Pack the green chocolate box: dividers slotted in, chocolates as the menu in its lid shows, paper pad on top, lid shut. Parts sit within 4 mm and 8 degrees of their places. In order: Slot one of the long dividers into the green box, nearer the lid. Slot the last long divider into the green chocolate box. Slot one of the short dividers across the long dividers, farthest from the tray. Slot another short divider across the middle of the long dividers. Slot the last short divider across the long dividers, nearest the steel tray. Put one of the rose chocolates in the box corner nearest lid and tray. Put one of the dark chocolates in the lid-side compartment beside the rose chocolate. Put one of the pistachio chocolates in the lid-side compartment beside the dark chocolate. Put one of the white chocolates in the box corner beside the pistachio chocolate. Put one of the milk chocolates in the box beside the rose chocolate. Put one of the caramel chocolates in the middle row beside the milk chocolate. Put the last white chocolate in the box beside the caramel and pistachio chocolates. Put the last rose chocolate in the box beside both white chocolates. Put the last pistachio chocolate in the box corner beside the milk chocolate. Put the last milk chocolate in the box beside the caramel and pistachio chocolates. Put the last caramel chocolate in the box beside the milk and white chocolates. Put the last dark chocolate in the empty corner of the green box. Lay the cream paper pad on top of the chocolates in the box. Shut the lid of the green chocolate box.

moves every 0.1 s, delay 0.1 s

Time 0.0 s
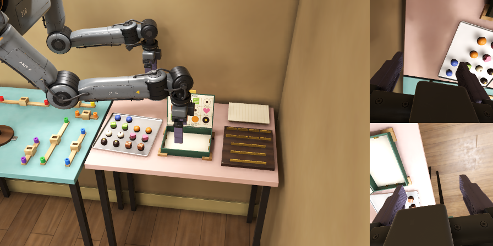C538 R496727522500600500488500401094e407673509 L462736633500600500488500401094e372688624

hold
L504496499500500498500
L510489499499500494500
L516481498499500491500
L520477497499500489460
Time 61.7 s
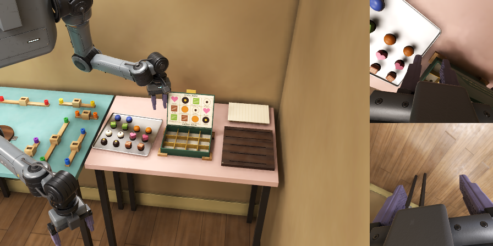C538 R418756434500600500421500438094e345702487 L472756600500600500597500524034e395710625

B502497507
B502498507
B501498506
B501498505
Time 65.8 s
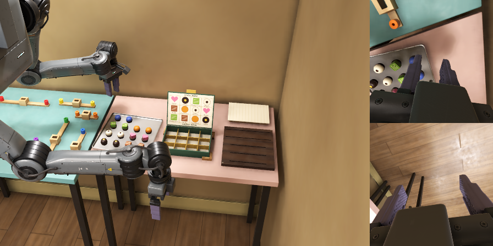C538 R481758465500600500478500403094e390703460 L418758628500600500560500580034e343712598

R500519500e500521500 L500519500e499520502
R501514500e500516500 L500514500e499515501
R500506500 L500507500e500507500
R500501500
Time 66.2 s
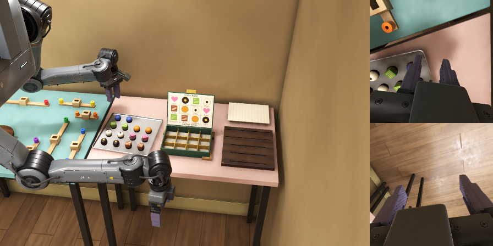C538 R480766465500600500478500403094e390712460 L418766628500600500560500580034e343720599

hold
hold
hold
L503500495500504500500
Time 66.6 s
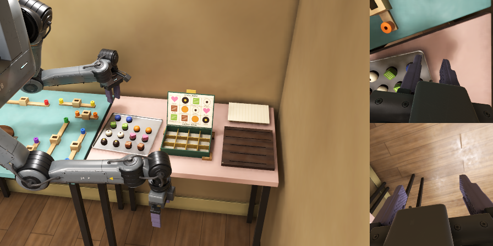C538 R480766465500600500478500403094e390712460 L418767628500600500560500580034e343720599

L507501490500508500500
L512501484500512500500
L515501479500515500500
L517501477500517500500
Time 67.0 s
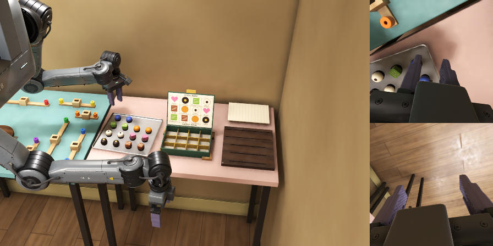C538 R480766465500600500478500403094e390712460 L422767623500600500571500571034e344721599

L517502477500518500500
L516502478500517500500
L516502477499517500500
L517502477499517500500
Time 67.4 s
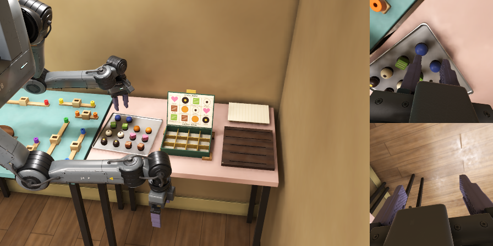C538 R480766465500600500478500403094e390712460 L429768613499600500587500550034e347722599

L517502477500517499500
L516501477500517499500
L516502477500518500500
L517502478500517500500
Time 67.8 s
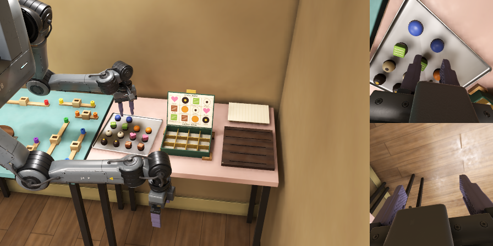C538 R480766465500600500478500403094e390712460 L436768603500600500597500525034e352723599

L517501478500517500500
L516501478499517500500
L516502477499517500500
L517502476500517500500
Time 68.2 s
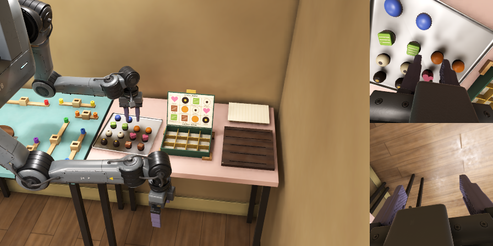C538 R480766465500600500478500403094e390712460 L444769593499600500600501499034e358724597

L517502477500517499500
L516501478499517499500
L515502477499517500500
L516501479500516500500
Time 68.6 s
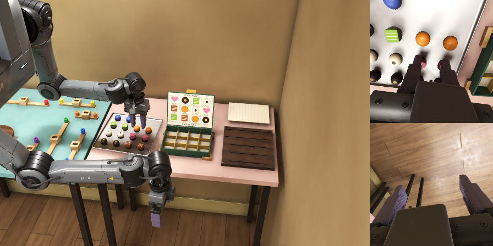C538 R480766465500600500478500403094e390712460 L451770583500600500596500473034e365726594

L514501481500515500500
L510501487500511500500
L505501492500506500500
L502500497
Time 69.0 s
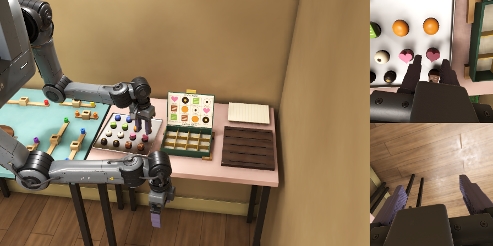C538 R481766465500600500478500403094e390712460 L457771576500600500589500455034e371726591

L501500499
hold
hold
L500508500500501500500
L500516501
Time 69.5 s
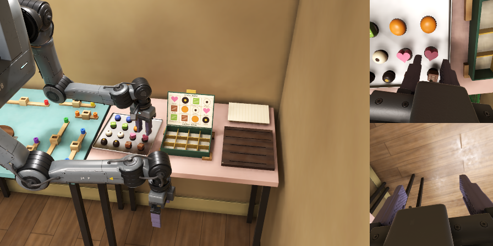C538 R480766465500600500478500403094e390712460 L457771575500600500589500454034e372726590

L499518500
L499515500
L500508500
hold
